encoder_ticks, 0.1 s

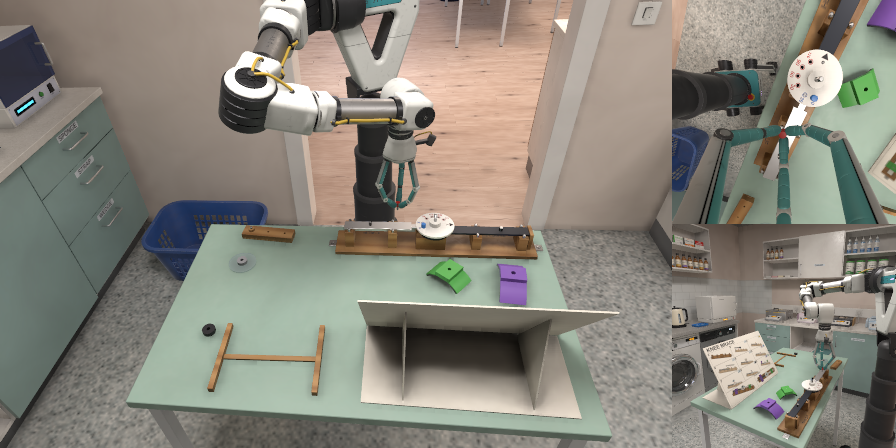R joints 83 35 -107 124 -107 77 -55, 301 -62 132, 0 -1 -100, 84 -54 0, 7, tips 0 -12 199, 7 4 199, -9 5 199. Torso joints 500. Base. Camera 1171 -495 877, -74 22 -64, 34 94 -7
2992,2444,827,3464,828,2919,1428,7,0,-12,199,7,4,199,-9,5,199,500,0,0,2048

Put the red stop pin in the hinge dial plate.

2979,2326,851,3362,854,2921,1373,0,0,-4,196,-3,-2,195,1,-1,195,500,0,0,2048
